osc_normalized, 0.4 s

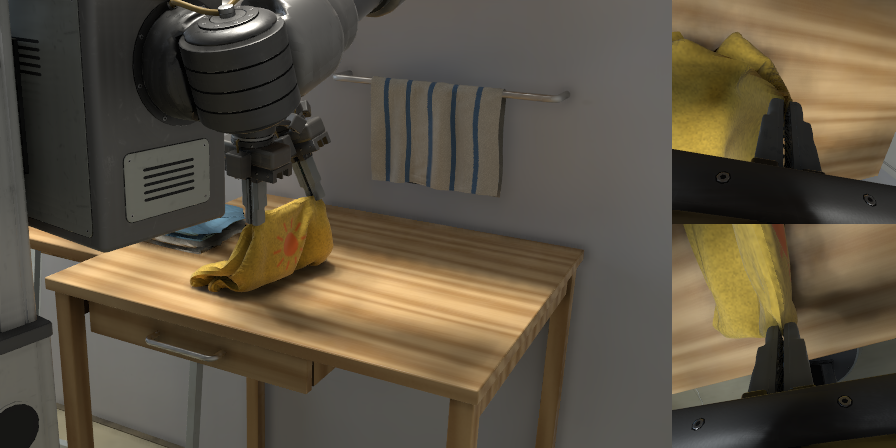R 379 9 138, 11 6 -99, 6 -100 -5, 3. L 543 22 138, 19 -34 -92, 6 -93 36, 4. Base. Camera -528 -834 524, 76 57 -31, 61 -79 3

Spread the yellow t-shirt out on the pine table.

[-0.003, -0.184, -0.165, 0.018, 0.044, 0.001, 0.99, -0.003, -0.183, -0.163, 0.098, 0.062, -0.020, 0.99, 0.000, 0.000, 0.000]
